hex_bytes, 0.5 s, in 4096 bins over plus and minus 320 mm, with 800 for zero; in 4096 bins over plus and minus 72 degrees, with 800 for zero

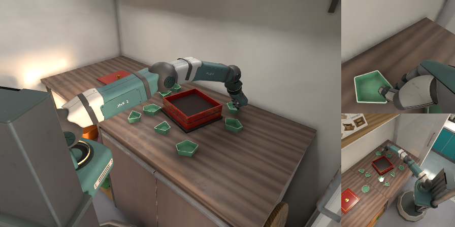R 326 583 949, -21 83 52, 86 41 -30, 0, tips 43 45 120, 21 57 126, 5 40 64. Base. Camera 640, 1 56 83, 100 -1 0

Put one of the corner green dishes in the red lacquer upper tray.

7FB808809800800800FFF80A8008008007D07EC800800800800800800
